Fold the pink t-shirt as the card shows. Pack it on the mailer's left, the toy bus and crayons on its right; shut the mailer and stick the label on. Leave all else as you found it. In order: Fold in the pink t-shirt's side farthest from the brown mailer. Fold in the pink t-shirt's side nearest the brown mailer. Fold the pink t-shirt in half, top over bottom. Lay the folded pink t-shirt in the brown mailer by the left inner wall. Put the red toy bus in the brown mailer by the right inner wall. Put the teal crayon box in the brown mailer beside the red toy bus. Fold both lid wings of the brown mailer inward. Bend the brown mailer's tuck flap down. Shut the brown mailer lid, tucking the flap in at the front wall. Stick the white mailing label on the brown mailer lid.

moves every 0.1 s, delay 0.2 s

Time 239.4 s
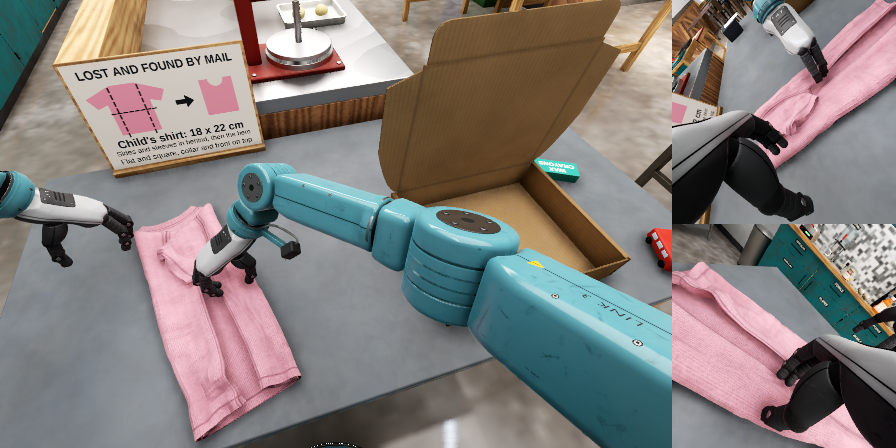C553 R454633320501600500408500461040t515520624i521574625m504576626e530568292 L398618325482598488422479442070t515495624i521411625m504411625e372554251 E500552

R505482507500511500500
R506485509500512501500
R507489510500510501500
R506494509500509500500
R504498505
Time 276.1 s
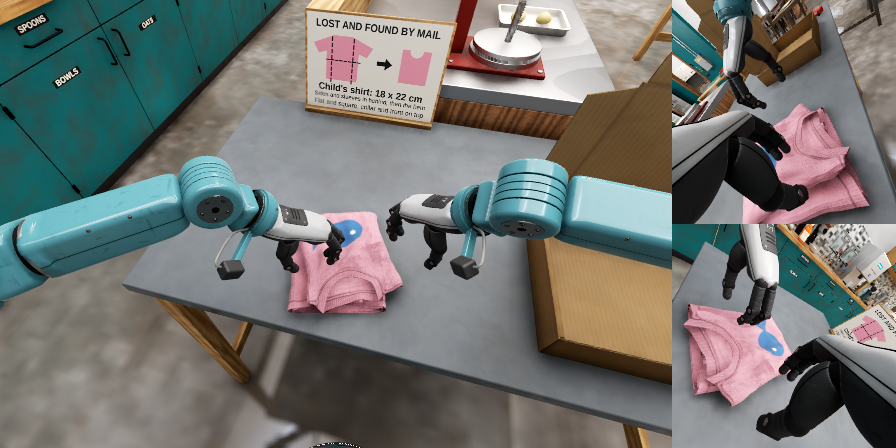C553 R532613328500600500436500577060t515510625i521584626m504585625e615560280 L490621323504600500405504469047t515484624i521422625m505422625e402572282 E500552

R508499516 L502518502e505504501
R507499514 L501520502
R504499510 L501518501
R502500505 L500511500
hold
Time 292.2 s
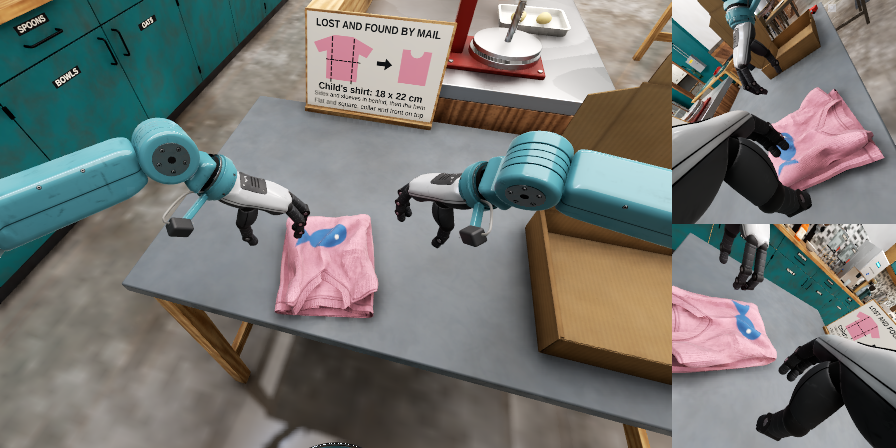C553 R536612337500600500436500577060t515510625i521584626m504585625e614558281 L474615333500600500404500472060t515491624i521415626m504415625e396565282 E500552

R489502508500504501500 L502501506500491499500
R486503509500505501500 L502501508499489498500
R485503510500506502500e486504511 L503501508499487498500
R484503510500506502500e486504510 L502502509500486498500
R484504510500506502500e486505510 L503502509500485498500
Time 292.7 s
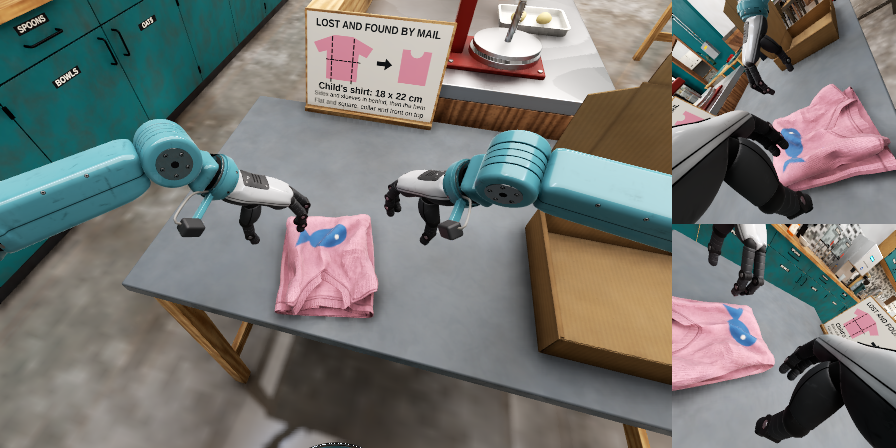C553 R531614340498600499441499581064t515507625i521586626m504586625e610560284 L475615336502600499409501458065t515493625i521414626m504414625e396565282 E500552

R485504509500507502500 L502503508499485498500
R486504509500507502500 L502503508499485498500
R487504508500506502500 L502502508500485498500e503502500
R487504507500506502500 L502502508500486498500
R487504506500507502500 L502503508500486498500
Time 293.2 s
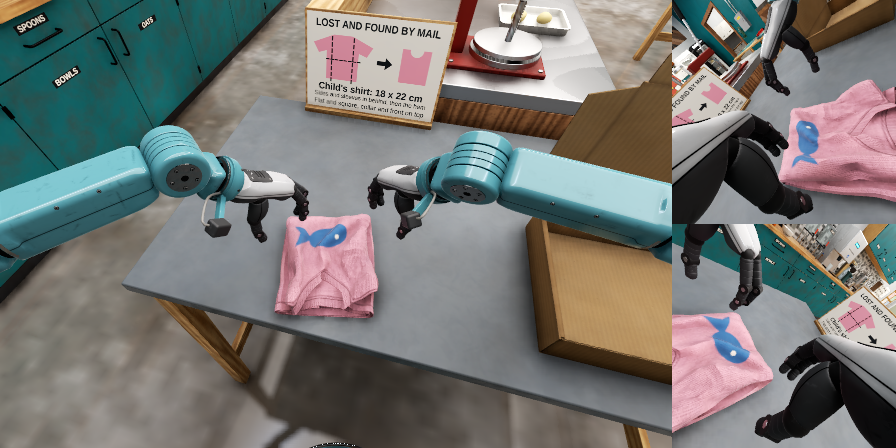C553 R523615345494600499451498587064t515507625i521586626m504587625e603563289 L476616340506600499424504435065t515493625i521414626m504414625e397567282 E500552

R488505506500507502500 L502504507499485499500
R489505505500506502500 L502503507499485499500
R489505504500506502500 L503503507499486498500
R490505504500506502500 L503504507499486498500
R490505504499506502500 L504504507499485498500
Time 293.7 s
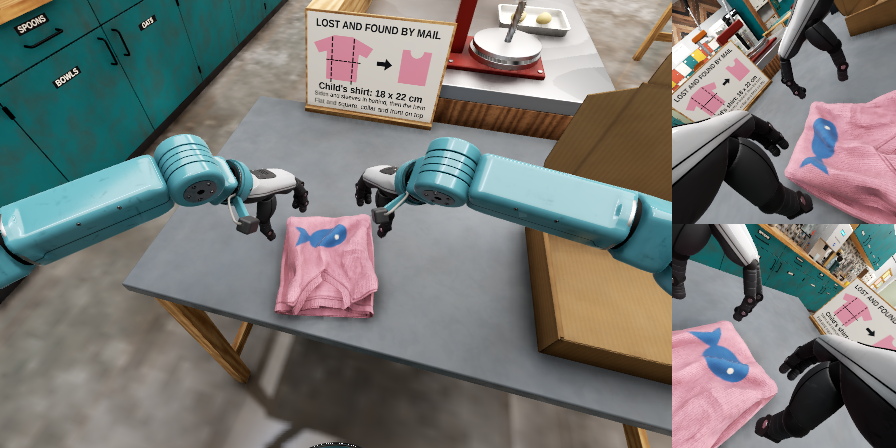C553 R516618348491600500462497593064t515507625i521586626m504587625e596567291 L477618344509600500445505417065t515493625i521414626m504414625e400570282 E500552

R491505504499506502500 L504503507499485498500
R492505503500507502500 L505504505499486498500
R494507503500506502500 L504506504498486499500
R496509502499504501500 L504508503498487499500
R498511500499502501500 L503509503499488499500
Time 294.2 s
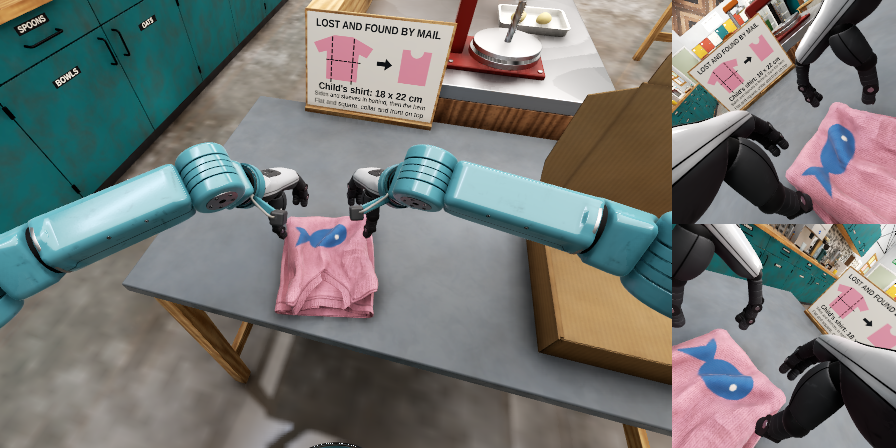C553 R511621350487599500474497596064t515507625i521586626m504587625e590571292 L479620348513599500469504405065t515493625i521414626m504414625e405575282 E500552

R499511500500501500500 L502512501500493499500
R500509500 L502515499e503504499
R500506500 L501511500500500500500
hold
R500500500 L500500500
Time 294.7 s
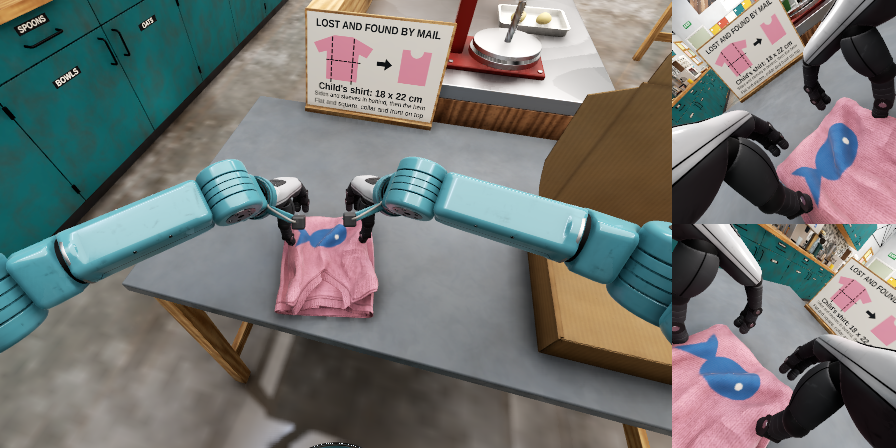C553 R510626350486599499476497597064t515507625i521586626m504587625e588573292 L481626348514599500482503402065t515493625i521414626m504414625e409579282 E500552

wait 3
R500500500
R500502500 L500501500
R499503500 L500503500
R499504500 L501504500
R499504500 L501504500
R500504500 L500504500
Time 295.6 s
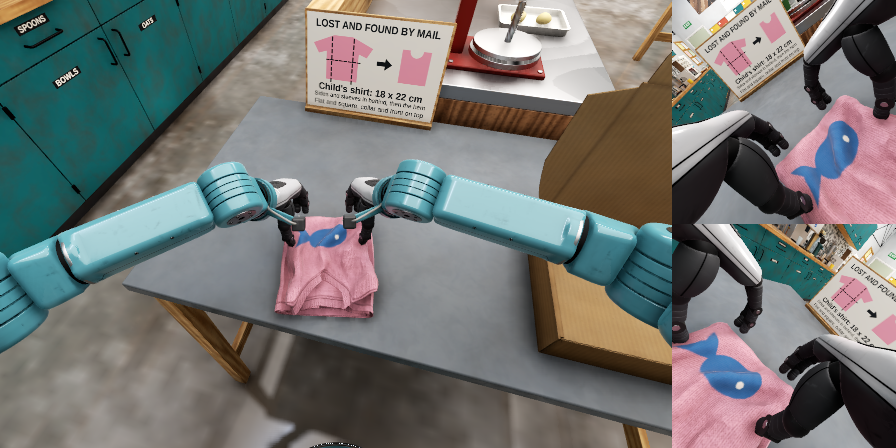C553 R510627350486599499476497597064t515507625i521586626m504587625e587574292 L481627348514599500482503402065t515493625i521414626m504414625e409579282 E500552

R500503500 L500504500
R499503500 L500504500
R499504499 L501504500
R499504499 L501504500
R500504500 L501503500
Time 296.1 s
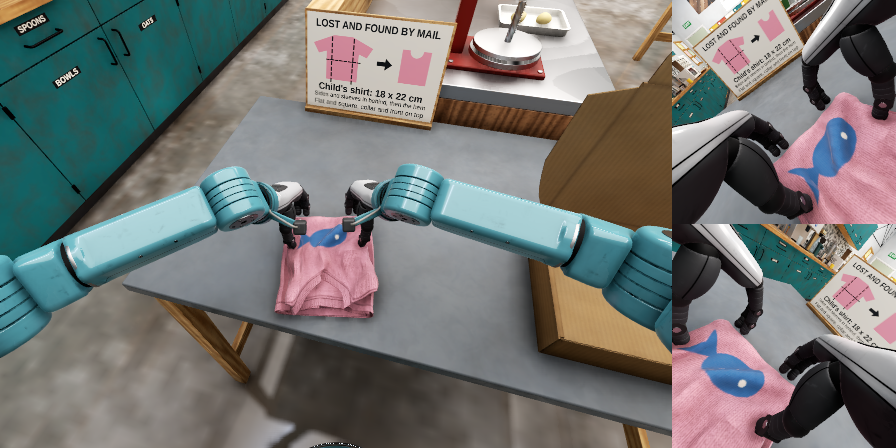C553 R510629350486599499476497597064t515507625i521586626m504587625e587575291 L481629348514599500482503402065t515493625i521414626m504414625e410580282 E500552

R500504500 L501503500
R500504500 L501504500
R499503500 L500504500
R499503500 L500504500
R499504500 L500504500
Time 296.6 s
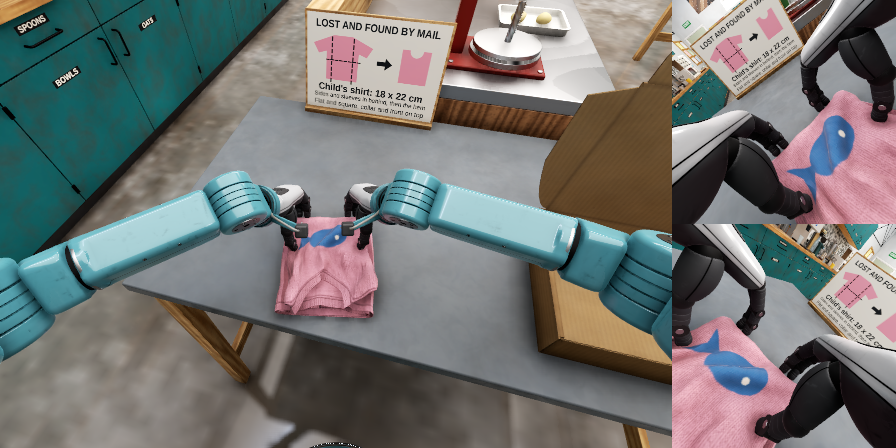C553 R510631350486599499476497597064t515507625i521586626m504587625e586576291 L481631348514599500482503402065t515493625i521414626m504414625e410581282 E500552

L501503500
R500502500 L501503500t501500500
R500502500 L500503500
R500503500 L500503500
hold
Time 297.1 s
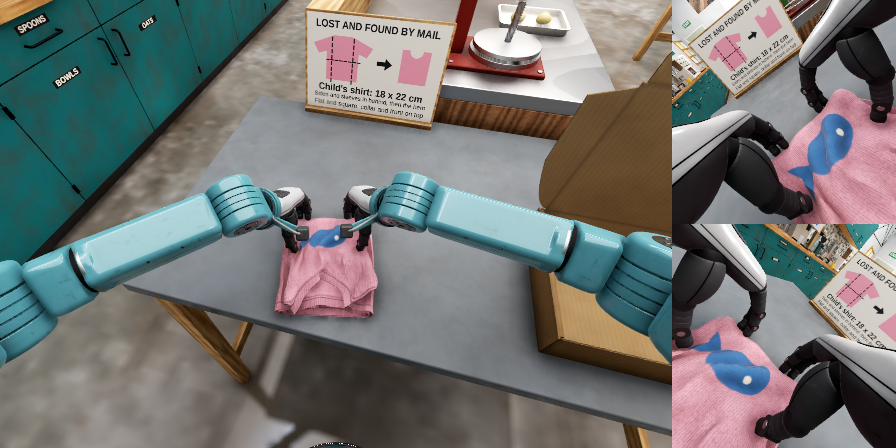C553 R509632350486599499476497597065t515507624i521586626m504587625e586576291 L482632349514599500482503402065t515494624i521414626m504414625e411581281 E500552

R500503500 L501502500t500499500
L500503500
R500503500 L500503500
L500503500
R500504500
L500504500
hold
R500503500t501501500
hold
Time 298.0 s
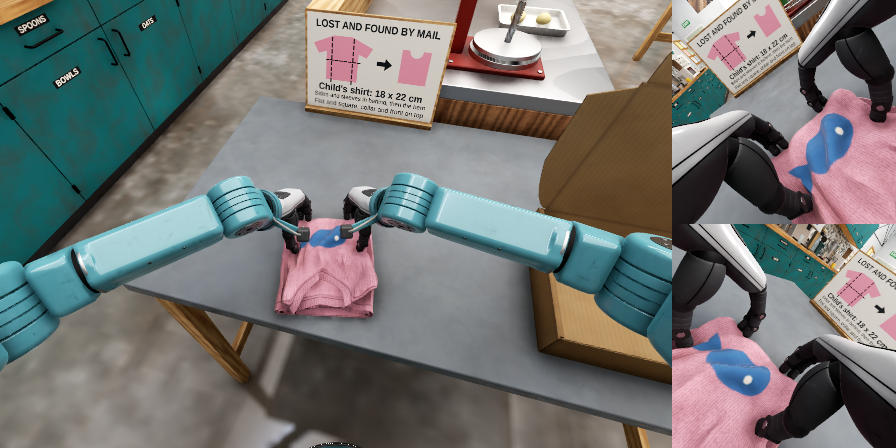C553 R509633350486599499476498597065t515506624i521586626m504587625e585577291 L482633349514599500482503402065t515494624i521414626m504414625e411582282 E500552

hold
Rt501504500i500498500m500497500 Lt500496500i500503500m500503500
Rt500506500i500497500m500495500 L500503499t500495500i500505500m500505500
R500504499i500497500m500495500 Lt500495500
Ri500496500m500495500 L500504499t501495500i500505500m500505500
R500503499t501506500i500496500m500495500 L500504499t501494500i500505500m500505500
Ri500496500m500495500 L500504499i500505500m500505500
R500504499i500495500m500495500 L500504499i500505500m500505500
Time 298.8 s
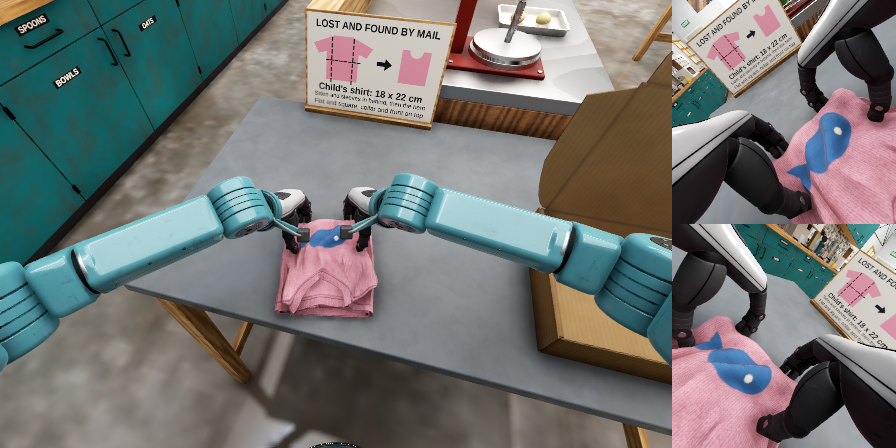C553 R509633350486599499476498597059t514509624i521583626m504581625e585577291 L482633348514599500482503402058t514492624i521418626m504418625e411582281 E500552

Rt501506501i500495500m500495500 L500504499t501494500i500505500m500505500
R500504499i500495500m500495500 L500504499i500505500m500505500
R500504499t501505500i500494500m500495500 L500504499t501494500i500506500m500505500
Rt501505500i500494500m500495500 L499504499i500506500m500505500
R501504499t501505500i500493500m500495500 L499504499t501494500i500506500m500505500
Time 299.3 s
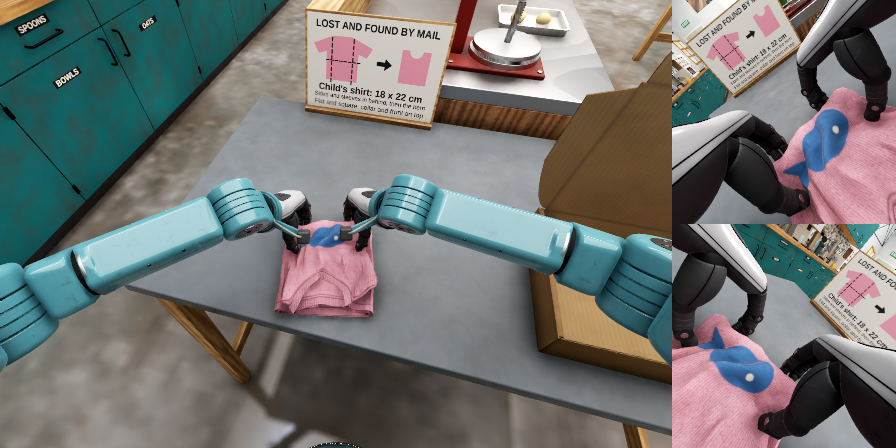C553 R509633350486599499476498597049t514512625i521576626m504574625e586577291 L482633348514599500482503402048t514489624i521426626m504426625e411582281 E500552

R501504498t501506500i500493500m500495500 L500504499i500506499m500505500
Ri500493500m500495500 L500504499t501494500i500506499m500505500
R500504499t500506500i500493500m500494500 L500504499t501494500i500506500m500505500
R500504499t501506500i500493500m500494500 L499504499t501494500m500505500
R500505499t501507500i500492500m500494500 L499504499t501494500i500504500m500505500
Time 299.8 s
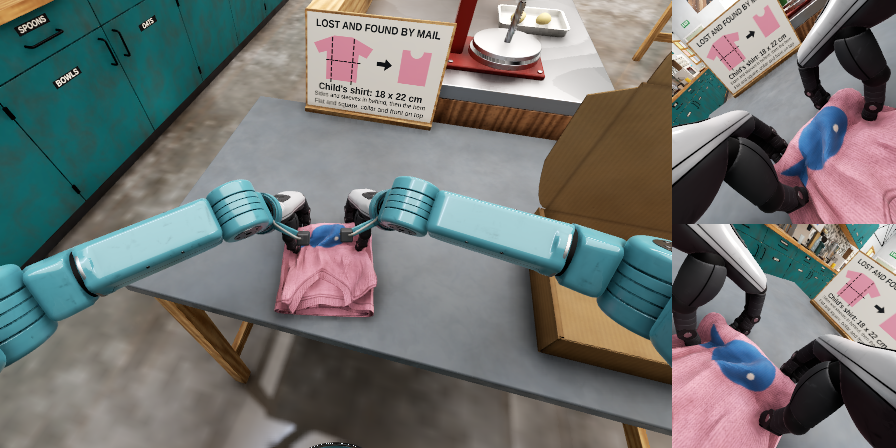C553 R509633349486599499476498597037t515515625i521567626m504567626e586577290 L482633347514599500482503402037t514485624i521434625m504433625e411582281 E500552

R500505499t501507499i500492499m500494499 L500504499t501494500i500506500m500505500
R500504499t501508500i500491499m500494500 L500504499t501494500i500506500m500505500
R501504499t501503500i500492499m500494500 L500505499t501493500i500506500m500506500
R501505499i500493499m500494500 L499505498t501493500i500507499m500506499
R501505498i500492498m500493499 Lt501498500i500507499m500507499
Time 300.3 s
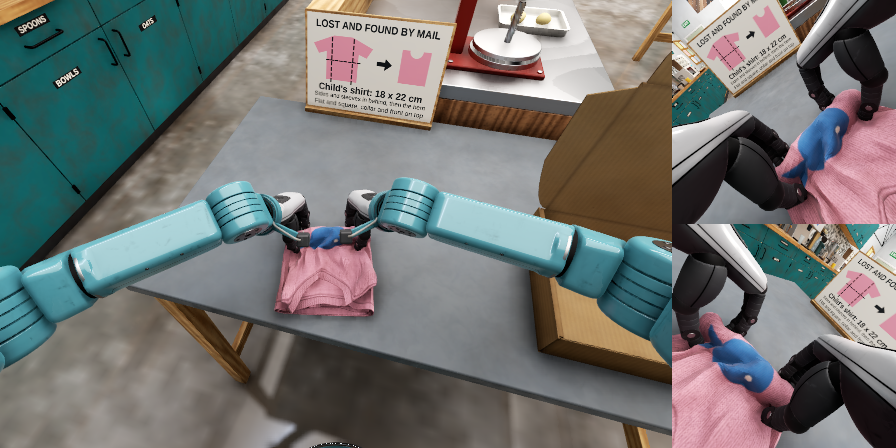C553 R509633348486599499476498597024t514519625i521557626m504558626e586577290 L482633346514599500482503402027t514482624i521441626m504440626e410582281 E500552

Ri499492498m500493499 L500504499i500507499m500507499
Rm500493499 Li500507499
Rt501513498i499493497m500496498 Li500507499m500506500
Rt502530493i498484493m501491495 L499505499m500506499
Rt504543485i497475487m501487492 Lt501487499i499507498m501504498
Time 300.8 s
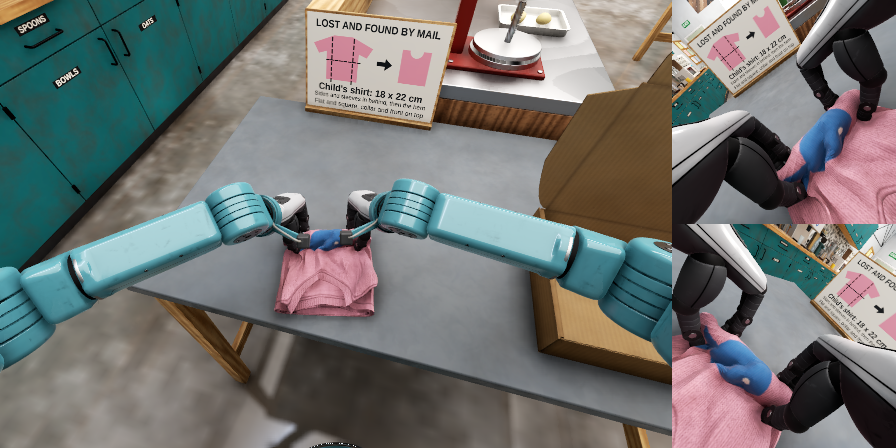C553 R509633348486599499476497597018t515519625i521551626m504551627e586578290 L482633346514599500482503402019t515482624i522447626m504447626e410582280 E500552

Rt505544482i497474485m501486491 L499504499t502470493i497516493m501509495
Rt505542481i496472484m501484491 Lt504457485i496525487m502513492
Rt505542481 L499505500t505456481i495527484m501516491
Rt505542481m502483491 Lt505457481
Rt505543481 Lt506457481m503516491
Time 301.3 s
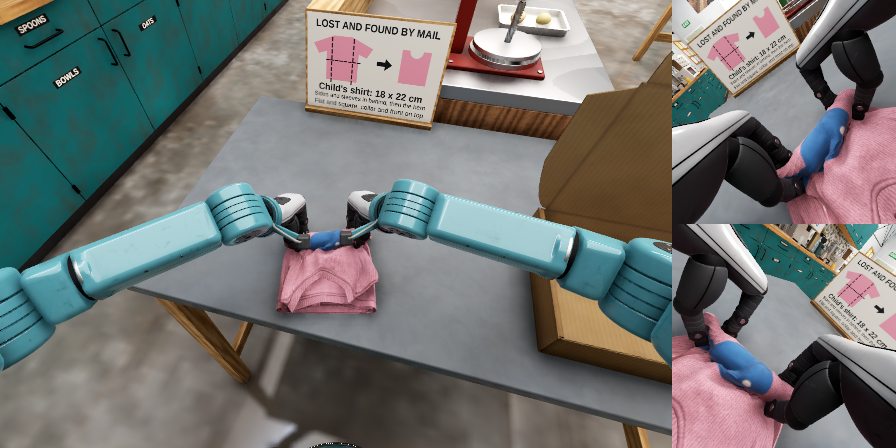C553 R509633348486599499476497597009t515526624i521549625m504550626e586578290 L482633346514599500482503402009t515476624i522453625m503450625e410583280 E500552

Lt505457481
Rt505544480
Lt505456481
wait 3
R502501500t505542482i496473485 L498501501t505458482i496526485m502516491
R503497499t504539484i496475486m502485491 L497497501t504461485i496524487m502515492
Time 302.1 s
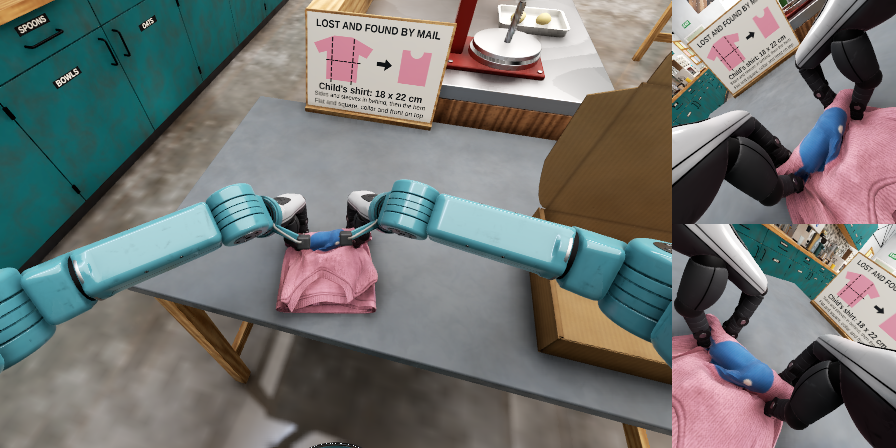C553 R509633348486599500476497597008t515526624i522549625m503550626e586578290 L482633346514599500482503402008t515474624i522452625m504451626e410583280 E500552

R503493499500501500500t504537486i496476487m502485492 L496492501t504464486i496523488m502514492
R503490499t504535487i497477488m502486492 L496488500t504465487i497522489m502514492
R503487499t503534488i497478489m501486492 L496486499t504466487i497521489m502513492
R504487499500501499500t503533488i497479489m501486492 L497486499t504466488i497520490m502513493
R503487499 L497486499t503467488i497519490
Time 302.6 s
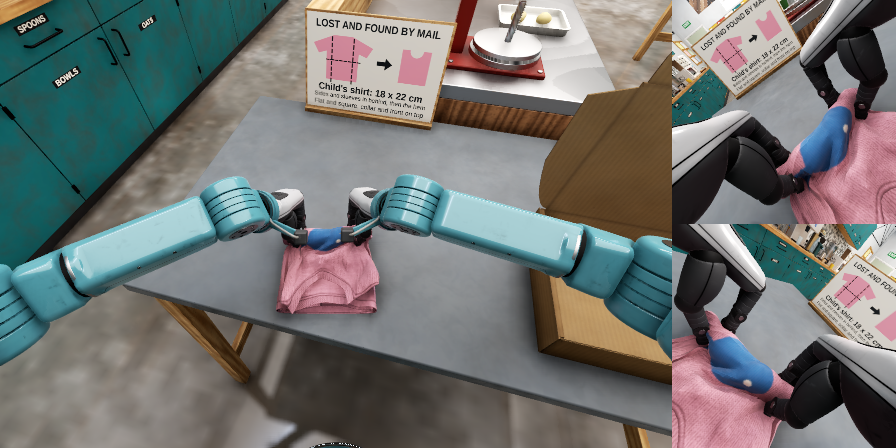C553 R510629347486599499477497597009t515526624i521550625m503550627e588577290 L482629345514599500482503402008t515474625i521452625m503450627e409581280 E500552

R503487498t503532489i497479490 L497487498t503467489
R503487498m500486493 L497486498t503468489
R503487498t503531489 L497486498500499501500i497519490m499513493
R502489497t503532489i497480490 L498488498
R502492497m504489493 L498491498
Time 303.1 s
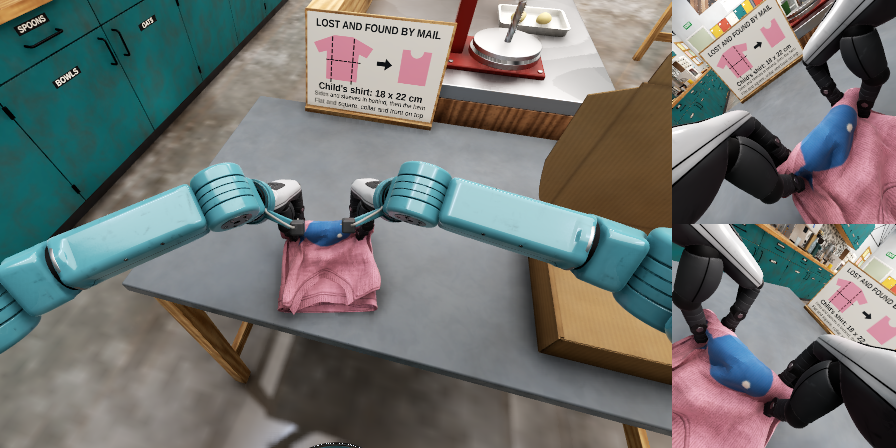C553 R510622345486599500478497597009t515526625i522549625m502550627e589575290 L481622344514599501482503402008t516474625i522451625m506450627e407579281 E500552

R502495499 L497494499m502512493
hold
hold
L498500501
Lt501469489
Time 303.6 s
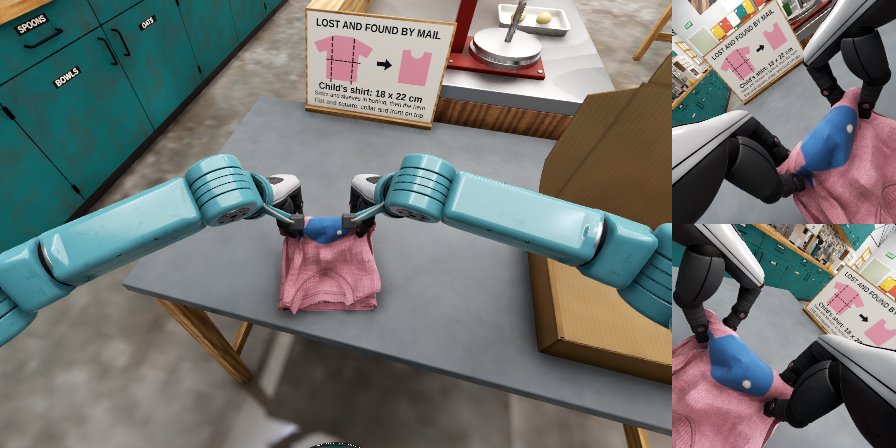C553 R510619344486599499477497597008t515526625i521550625m502549627e590573291 L481619343514599500482503402008t517474625i521451625m508451627e407578281 E500552

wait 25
R502495500 L498495499
R502490498 L499490498
R501485497 L499484497
R501482496e503490504 L499481496
R500479495 L500479495
R500478493 L500478493e497489506
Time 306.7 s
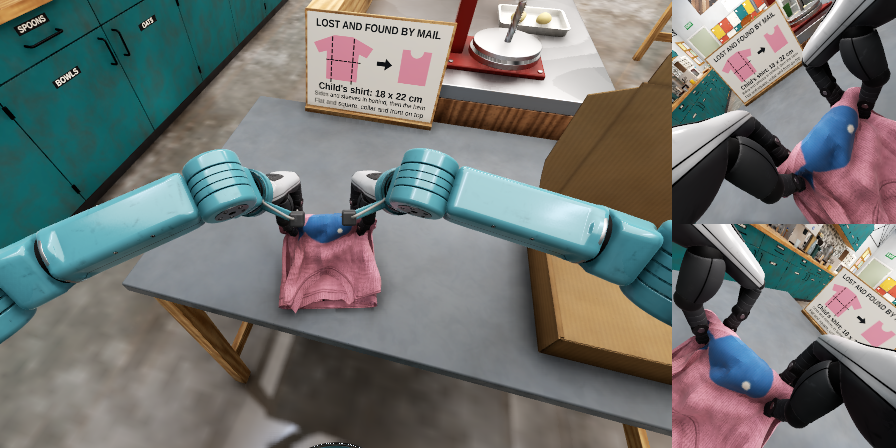C553 R510615343486599499477497597008t515526625i521550625m502549627e590572291 L481615342514599500482503402008t517474625i521451625m508451627e406577282 E500552

R500478492 L500478492
R500479492 L500479492
R500480492 L500479492
R500480491 L500480490i498519491
R500480490 L499479490
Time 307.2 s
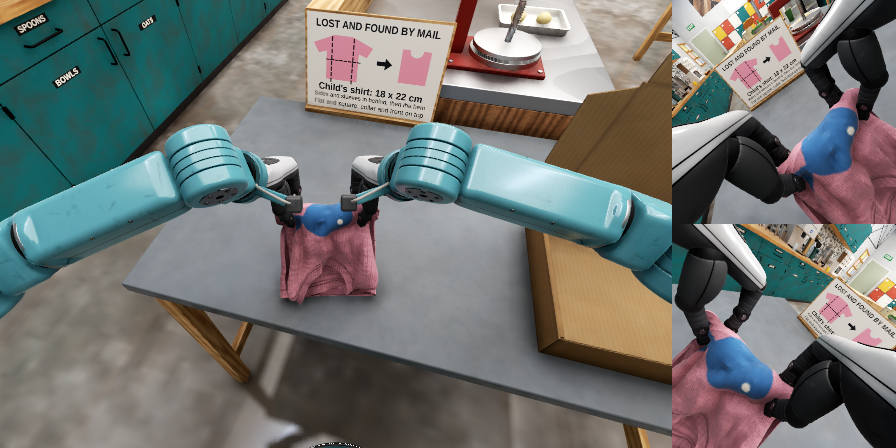C553 R510604340486599500478497597008t515526625i521550625m502549627e592567293 L482604338514599501483503402008t517474625i521451625m508451627e405573284 E500552

R501480489 L499480490
R501480490 L499480490
R501480490 L500480490
R500480490e501488504 L500480490
R500480491 L500480490
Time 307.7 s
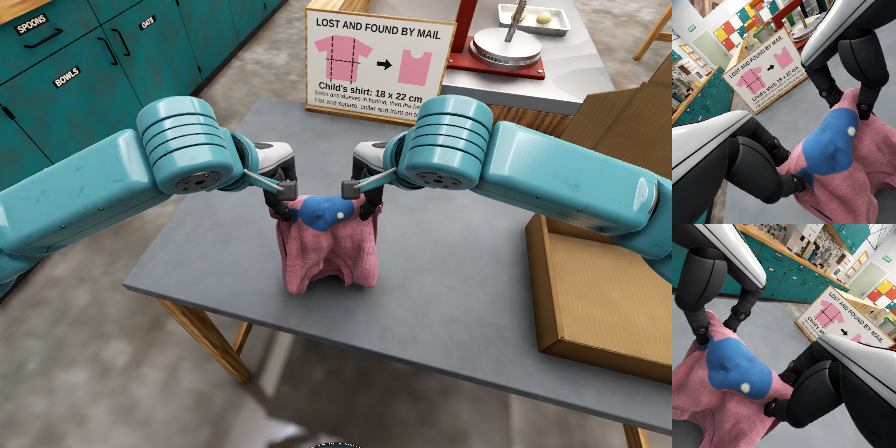C553 R510594334486599500478497597008t515526625i521550625m502549627e592564295 L482594333514599501483503402008t517474625i521452625m508451627e404569286 E500552

R501480491 L500480491
R501481492 L500482492
R500485494 L500484494
R500489495 L500488495
R500494497 L500494497
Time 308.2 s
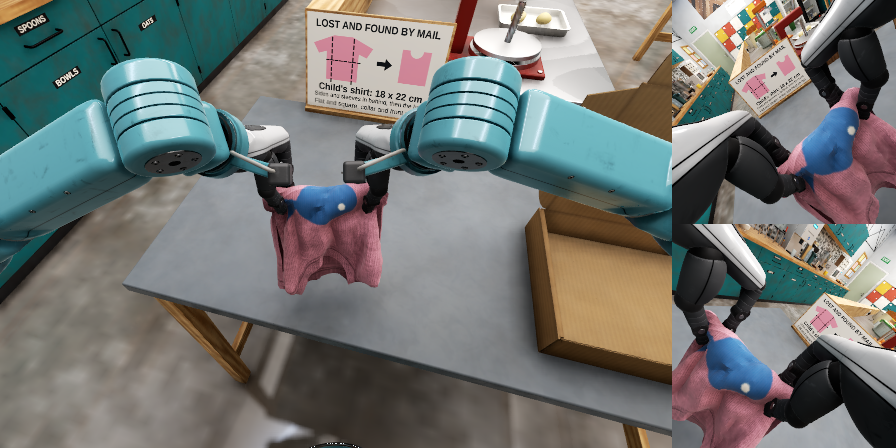C553 R510583330486599500478497597008t515526625i521550625m502549627e592558297 L482583328514599501483503402008t517474625i521452625m508451627e405565288 E500552

hold
hold
hold
hold
hold
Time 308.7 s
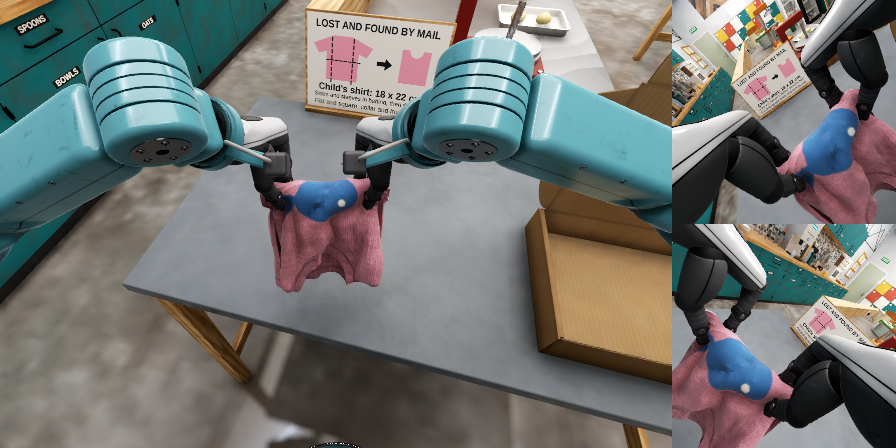C553 R510580328486599500478497597008t515526625i521550625m502549627e592557297 L482580327514599501483503402008t517474625i521452625m508451627e405564289 E500552

hold
hold
hold
hold
hold
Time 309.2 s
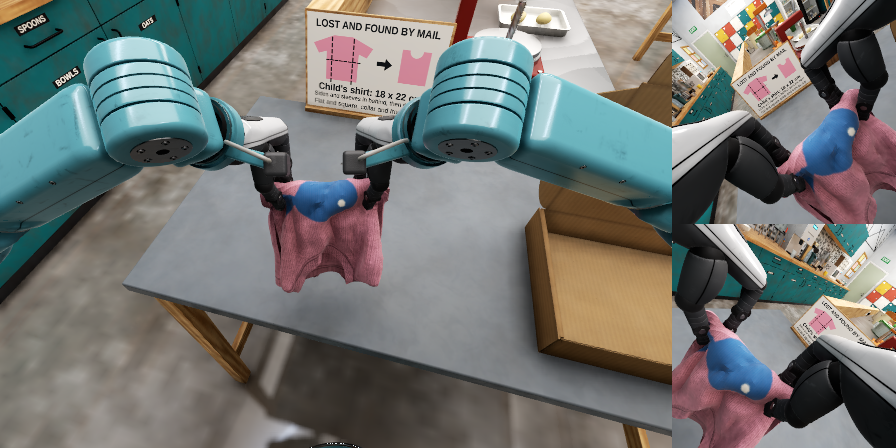C553 R510580328486599500478497597008t515526625i521550625m502549627e592557297 L482580327513599501483503402008t517474625i521452625m508451627e406564289 E500552

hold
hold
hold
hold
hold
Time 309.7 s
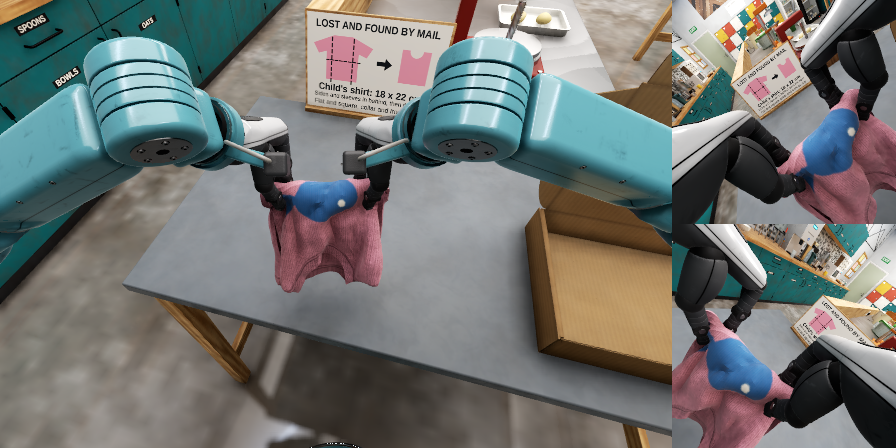C553 R510581328486599499478497597008t515526625i521550625m502549627e592557297 L482580327513599501483503402008t517474625i521452625m508451627e406564289 E500552

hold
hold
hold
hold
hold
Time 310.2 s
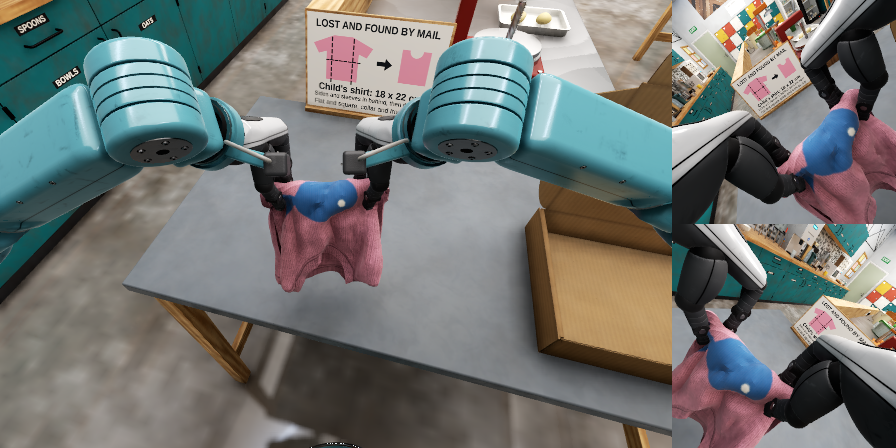C553 R510581328486599499478497597008t515526625i521550625m502549627e592557297 L482580327513599501483503402008t517474625i521452625m508451627e405564289 E500552

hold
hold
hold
B499496498
B497487495
